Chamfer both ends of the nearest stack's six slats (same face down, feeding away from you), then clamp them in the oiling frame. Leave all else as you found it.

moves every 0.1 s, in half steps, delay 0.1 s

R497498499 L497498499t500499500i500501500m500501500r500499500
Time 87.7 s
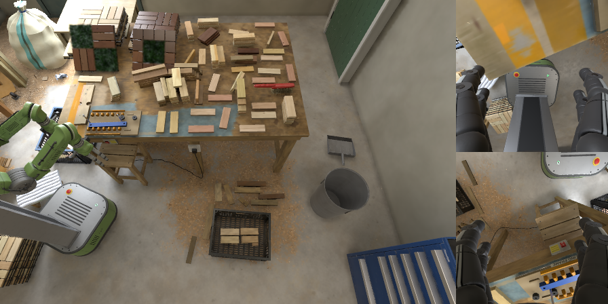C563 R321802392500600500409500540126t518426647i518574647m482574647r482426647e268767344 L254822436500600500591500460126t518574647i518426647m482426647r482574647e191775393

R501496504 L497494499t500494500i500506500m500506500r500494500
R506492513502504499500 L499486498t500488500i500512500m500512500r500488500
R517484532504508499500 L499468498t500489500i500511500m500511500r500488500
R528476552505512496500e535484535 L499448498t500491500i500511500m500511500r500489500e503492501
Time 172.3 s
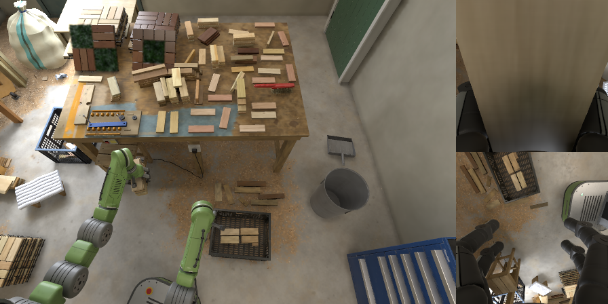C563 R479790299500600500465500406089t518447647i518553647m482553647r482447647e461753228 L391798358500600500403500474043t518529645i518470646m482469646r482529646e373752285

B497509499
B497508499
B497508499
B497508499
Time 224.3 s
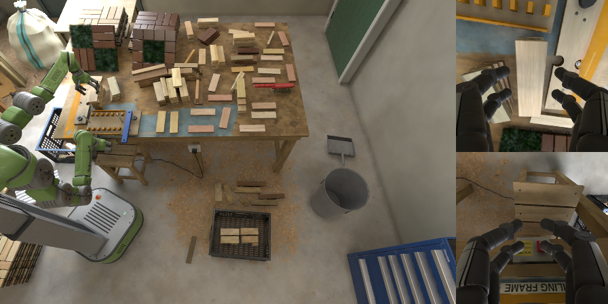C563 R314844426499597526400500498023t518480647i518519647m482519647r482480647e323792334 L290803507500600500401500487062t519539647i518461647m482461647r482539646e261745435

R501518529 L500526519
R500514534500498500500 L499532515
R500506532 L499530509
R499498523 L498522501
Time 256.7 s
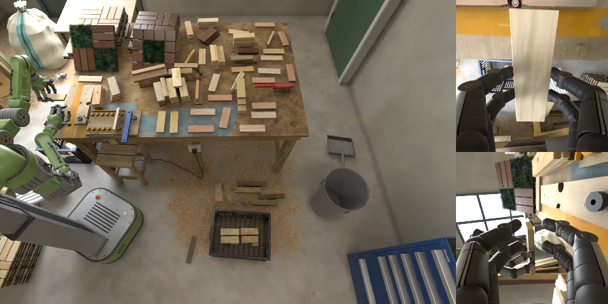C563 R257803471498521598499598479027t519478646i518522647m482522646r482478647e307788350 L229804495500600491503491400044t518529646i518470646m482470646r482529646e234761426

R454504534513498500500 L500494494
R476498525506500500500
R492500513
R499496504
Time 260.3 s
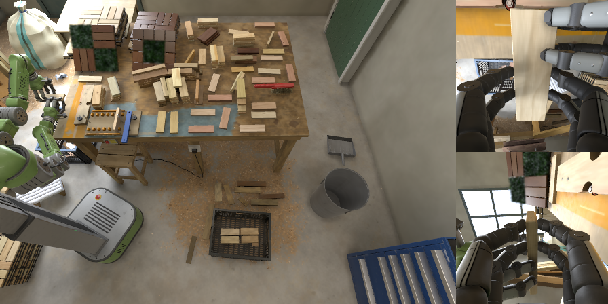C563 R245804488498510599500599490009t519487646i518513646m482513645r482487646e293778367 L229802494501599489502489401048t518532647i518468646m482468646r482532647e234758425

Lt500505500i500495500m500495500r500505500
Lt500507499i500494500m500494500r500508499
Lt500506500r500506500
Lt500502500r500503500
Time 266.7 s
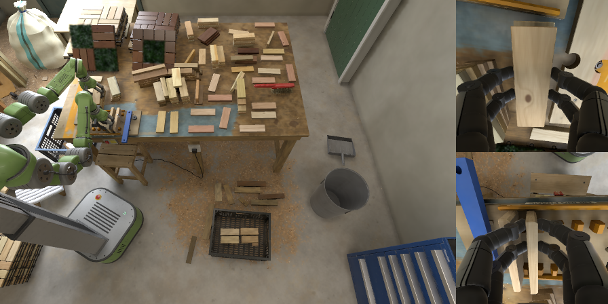C563 R323819453508600501400508498009t518487646i518513646m482513645r482488646e321775377 L290819512500600500401500485045t518530646i518470646m482470646r482530646e262748440

L467458482500474500500t500473490i500538484
L443464473500454500500
L420480463500436500500
L404492458500424500500
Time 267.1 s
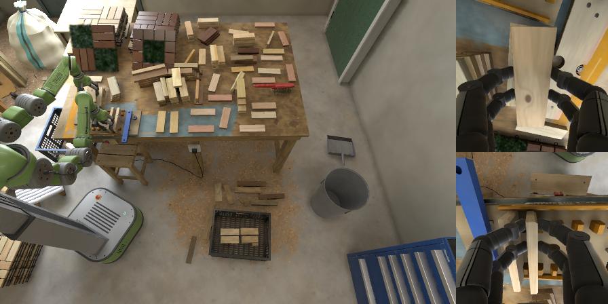C563 R323819453508600501400508498009t518487646i518513646m482513645r482488646e321775377 L283812509500600500405500468044t518530646i518470646m482470646r482530646e258751436

L397496456498418501500
R501500497 L397498456498416501500
L397498456499414503500
L397500456499416503500
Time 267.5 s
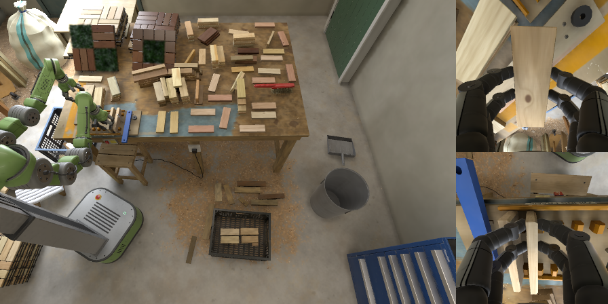C563 R323819453508600501400508498009t518487646i518513646m482513645r482488646e321775377 L260811500501600501443501418044t518530646i518470646m482470646r482530646e245761423

L400502457498418501500e460520461
L412510462498428501500e466518467
L429522469499440503500e474520473
L453542478499460503500
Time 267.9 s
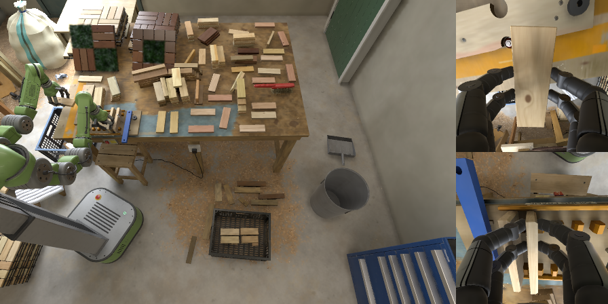C563 R323819453509600501400509498009t518487646i518513646m482513645r482488646e321775377 L241813492501600500494500400044t518530646i518470646m482470646r482530646e238766415

L475558487498478501500
L496566493500492500500
L505566496
L514552498
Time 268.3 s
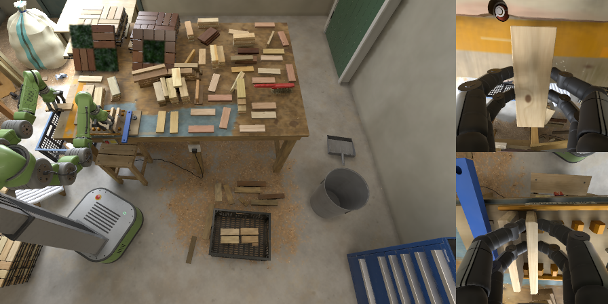C563 R323819453508600501400508498009t518487646i518513646m482513645r482488646e321775377 L237825490501600499508499400044t518530646i518470646m482470646r482530646e237772413

L516532499
L516514499
L515502499
L510498499
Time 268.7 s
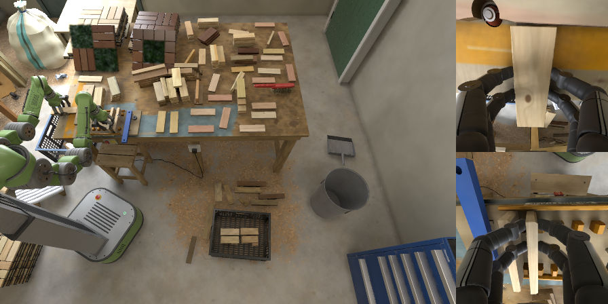C563 R323819453509600501400509498009t518487646i518513646m482513645r482488646e321775377 L239832490500600500508500400044t518530646i518470646m482470646r482530646e237773413

hold
hold
Rt500521489i500468482m500470482r500530484 L504498501500498500500
Rt500508497i500487495m500487495r500512495 L503498503
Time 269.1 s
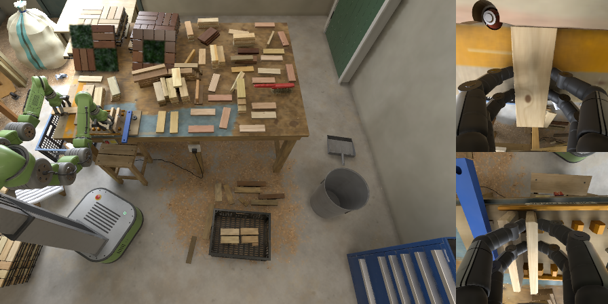C563 R323819453509600501400509498009t518487646i518513646m482513645r482488646e321775377 L240832490500600500508500400044t518530646i518470646m482470646r482530646e238773413

Rt500499500i500500501m500500501r500499500 L502496512
R499500498t500499500i500501500m500501500 L502496520
R499498498t500499500i500501500m500501500r500499500 L502498527
Rt500499499i500502499m500502499r500499499 L501498529
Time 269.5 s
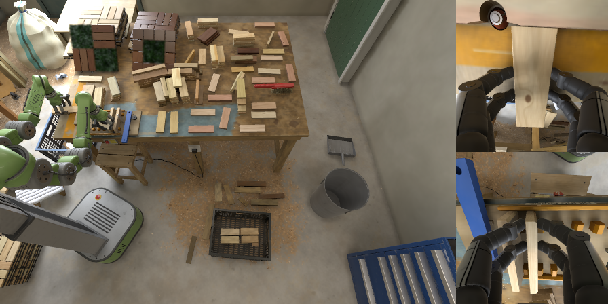C563 R322819453508600501400508498014t518485646i518514647m482515646r482485647e321775377 L239832493500600500508500400044t518530646i518471646m482470646r482530646e238772417

R499498498t500496499i500506499m500505499r500495499 L502496531
R499494498t500491500i500509500m500508500r500491500 L502496533
R497478499i500507500r500490500 L500498534
R497462499t500496501r500491501 L501498535
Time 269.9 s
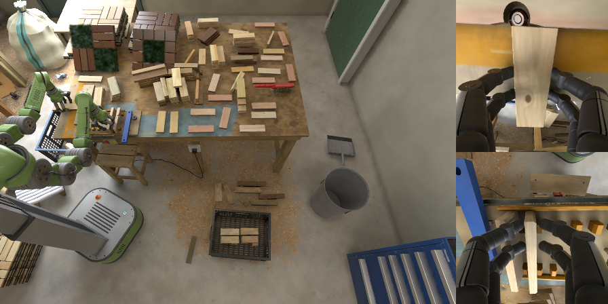C563 R322818452508600501400508498023t518480646i518519646m482519646r482481646e321775377 L239832498500600499508499400044t518530646i518471646m482470646r482530646e238770421

R497452499r500497501 L500496534
R497454499r500501500 L500496534
R499464498r500503500 L500496534
R499478498 L497494530
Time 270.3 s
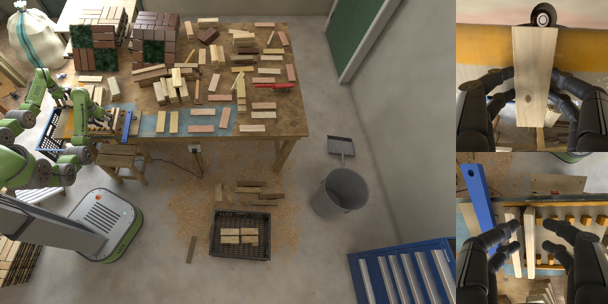C563 R321809453508600501400508498031t518476647i518523646m482523646r482475647e321771379 L238832506500600499508499400044t518530646i518471646m482470646r482530646e238766430

L487486517
L473476502502500499500
L467468488502512499500
L468466479500528500500
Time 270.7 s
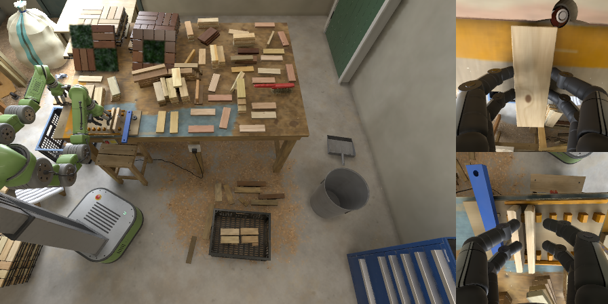C563 R321807453508600501400508498031t518476647i518523646m482523646r482476647e321771379 L236830510500600500508500400044t518530646i518471646m482470646r482530646e236764432

L479474475501556502500
L490484476501582502500
Re501502504 L499494477500602500500e499490485
L501496479498610501500
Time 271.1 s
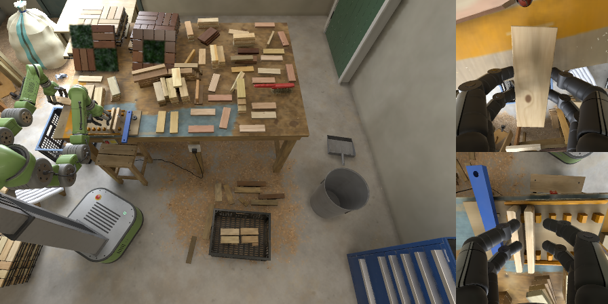C563 R321807453508600501400508498031t518476647i518523646m482523646r482476647e321771379 L231825505500600501463501407044t518530646i518471646m482470646r482530646e234764427

R501498497 L503498476498612501500
L503498476500612500500
L503498476500612500500
L503498476500612500500
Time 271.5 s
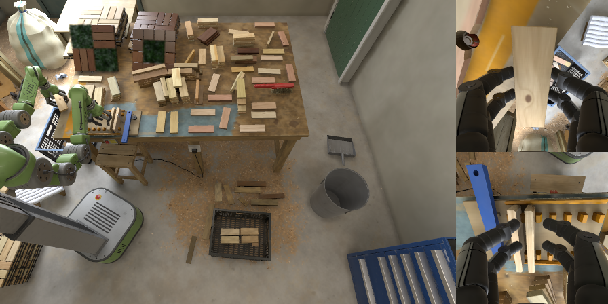C563 R321807453508600501400508498031t518476647i518523646m482523646r482476647e321771379 L231825501500600500408500462044t518530646i518471646m482470646r482530646e235763422

L503498476500614500500
Re501502502 L501498477500612500500e501486483
L501498477500612500500
L501496479501612502500
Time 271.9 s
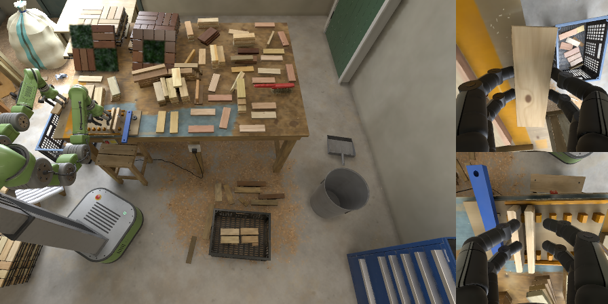C563 R321807453508600501400508498031t518476647i518523646m482523646r482476647e321771379 L232825496500600500408500540044t518530646i518471646m482470646r482530646e235761418

L503496476500612500500
L503498476500608500500
L503508478500594500500
L506520481500576500500
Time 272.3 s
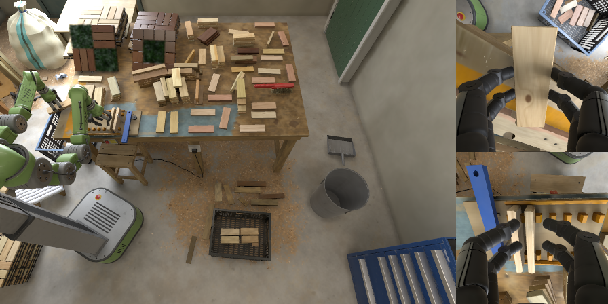C563 R321807453508600501400508498031t518476647i518523646m482523646r482476647e321771380 L232825492500600500455500589044t518530646i518471646m482470646r482530646e235760415

L512528486500546500500
L516532491500522500500
L518522496
L516506503
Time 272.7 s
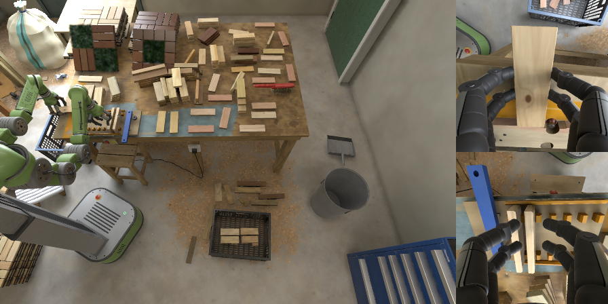C563 R321807453508600501400508498031t518476647i518523646m482523646r482476647e321771380 L234831490500600499491501600044t518530646i518471646m482470646r482530646e236762413

L510498511
L503498522
L501498529
R497498499500496500500t500502500i500499500m500499500r500502500 L500496532
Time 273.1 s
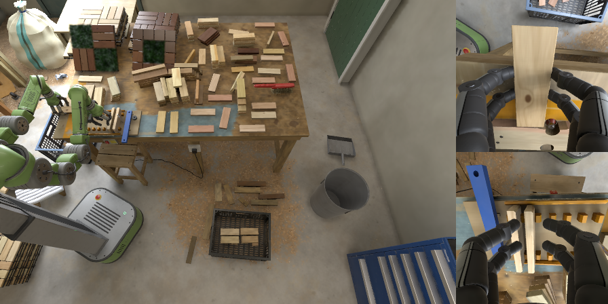C563 R321807453508600501400508498031t518476647i518523646m482523646r482476647e321771380 L236832492500600500492500600044t518530646i518471646m482470646r482530646e236762415

R487494498503480495500t500504499i500495499m500496499r500505499 L500496532
R472488497507460489500t500501500i500499500m500499500r500501500 L500498532
R453482497512436486500 L500498534
R442478496518418484500m500501501 L500498534
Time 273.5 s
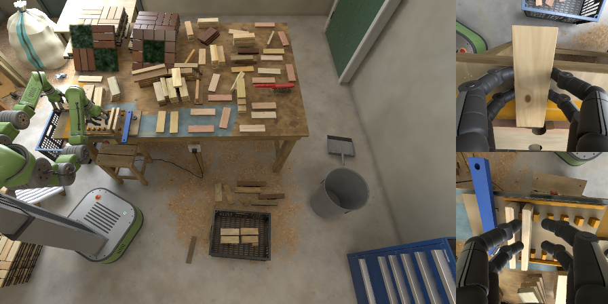C563 R318806453511599504402512485025t518479646i518520646m482521646r482479646e319772378 L235832499500600499492501600043t518530646i518471646m482470646r482529646e236760422

R436478496523410486500 L500496534
R436478496525410487500 L500496534
R435482500528416489500 L500496534
R432486505534424487500 L497492528
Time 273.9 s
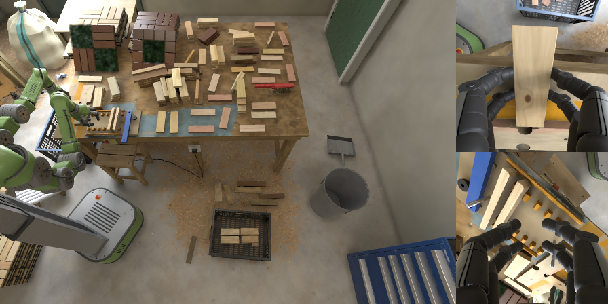C563 R306802453512595527430528434028t518478646i518522646m482522647r482478646e314777369 L235832505500600499492501600043t518530646i518471646m482470646r482529646e236757429

R424494512544436479500 L489478516
R418502519555450476500 L479460501
R409508526567464474500 L477436482500500500500e491476484
R407510531574472476500 L482422466496502501500
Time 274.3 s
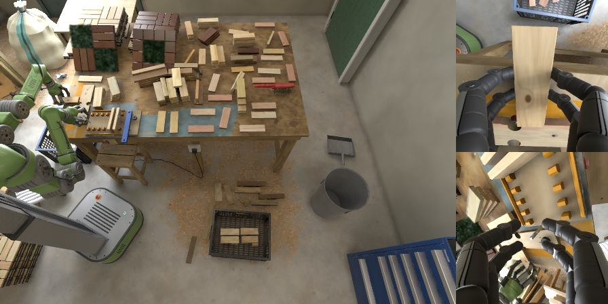C563 R288800458505578562475561425028t518478647i518522646m482522647r482478647e312786353 L232827509500600500492500600044t518530646i518471646m482470646r482530646e235753431

R406512533575476479500 L489416455492504501500
R408512534569478486500e503514472 L492420450489506499500e497478478
R409514536560482491500e484502497 L495430451489506499500e498480480
R409512538549488495500 L496440457489504499500
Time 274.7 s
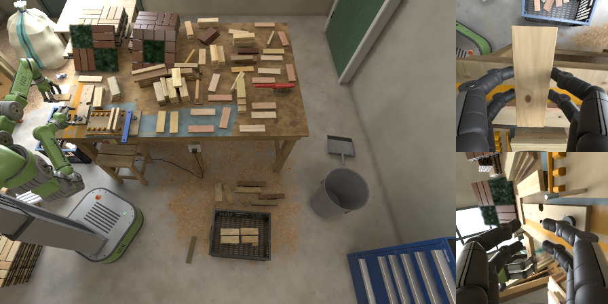C563 R268801466501538592495592462028t518478647i518522646m482522647r482478647e311789346 L229810500500600495495505600043t518530646i518471646m482470646r482530646e234748425

R410510540537492496500 L498456467489502499500
R416508540528496497500 L499472477
R434504536520498498500 L500486487496502499500
R454500532515500499500
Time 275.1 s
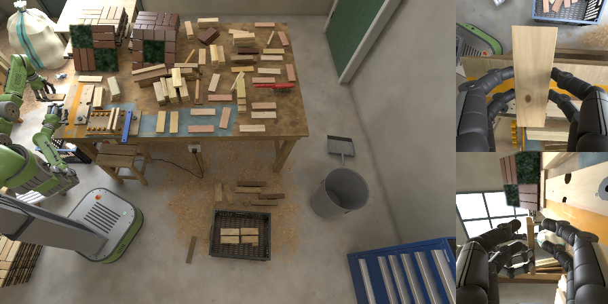C563 R252803473498517599500599483028t518478647i518522646m482522647r482478647e303786353 L229803494501600490496510599043t518530646i518471646m482470646r482530646e234745423

R476500525 L501496497
R490498514
R499498504
hold
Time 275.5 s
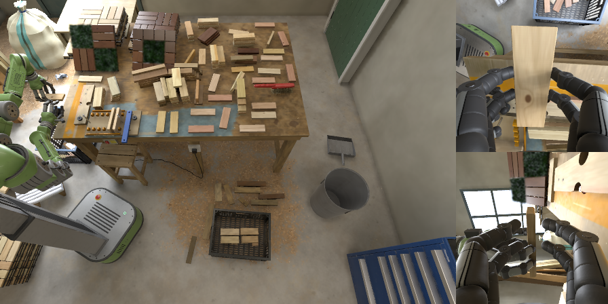C563 R245803479498510599500599490028t518478647i518522646m482522647r482478647e297782359 L229802494501599490497510599043t518530646i518471646m482470646r482530646e234744423

hold
hold
R501500504
R501500510
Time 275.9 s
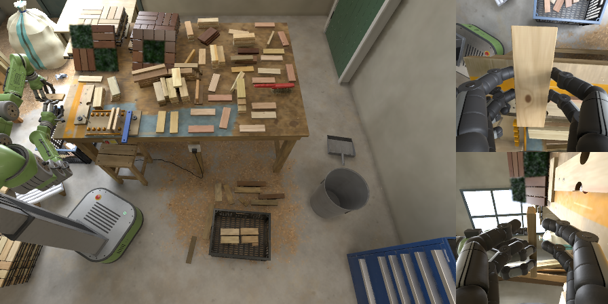C563 R245803479498510599500599490028t518478647i518522646m482522647r482478647e297782360 L229802494501599490497511599043t518530646i518471646m482470646r482530646e234744423

R501500521
R501500529
R500500532500498500500
R499502530t500503500i500498500m500497500r500503500
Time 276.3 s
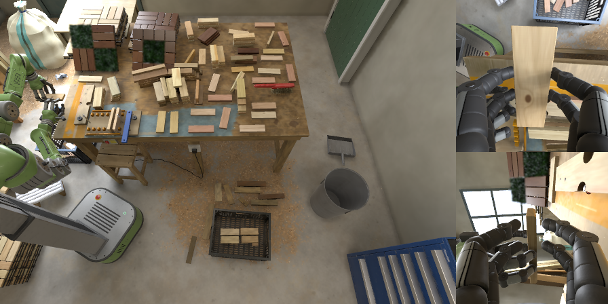C563 R245803484498510599500599490028t518478647i518522646m482522647r482478647e295780363 L229802494501599490497510599043t518530646i518471646m482470646r482530646e234744423

R500502519t500505500i500495500m500495500r500505500
Rm500495500
Rt500505500i500495500m500495500r500505500
R501496497t500505500i500495500m500495500r500505500
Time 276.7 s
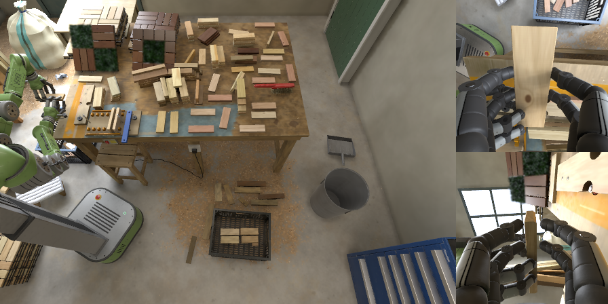C563 R245804488497510599500599490019t518482646i518518646m482517647r482482647e293777367 L229803494501599489497511599043t518530646i518471646m482470646r482530646e234744423

Rt500505500i500495500m500495500r500505500
R501498497t500499500i500495500m500495500r500505500 L501498497t500480494i500529489m500530489r500471490
Rt500505498i500493497m500492497r500507497 Lt500493499i500511498m500511498r500490498
Rt500516492i500479489m500478489r500522489 Lt500501500i500500501m500499500r500500501
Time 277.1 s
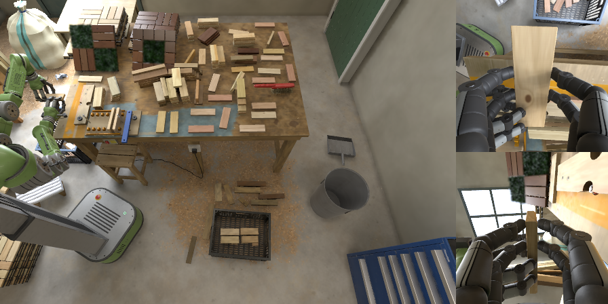C563 R245804488497511599500599489014t518484647i518514647m482514647r482485647e293777367 L229803494501599490497510599044t518530646i518470646m482470646r482530646e234744423

Rt500526486i500467480m500466479r500535479 Lt500501500i500499500m500499500r500501500
Rt500528485i500464478m500463476r500537476 Lt500501500i500499500m500499500r500501500
Ri500465478 Lt500502500i500499500m500499500r500502500
Rt500526486r500536477 Lt500506500i500494500m500495500r500506500
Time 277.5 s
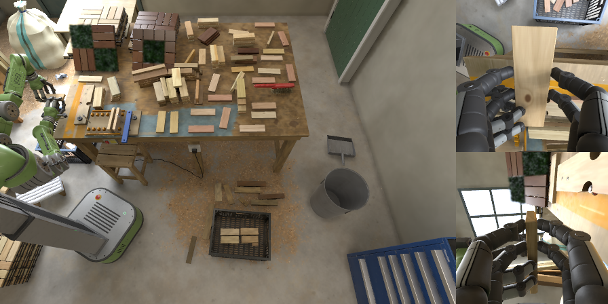C563 R245804488497511599500599489009t518487646i518513646m482513646r482487646e293777367 L229802494501599489497511599049t518532646i518468646m482467646r482532646e234744423

Lt500506500i500492500m500493500r500506500
Rr500536478 Lr500505500
Li500497500m500497500r500503500
hold
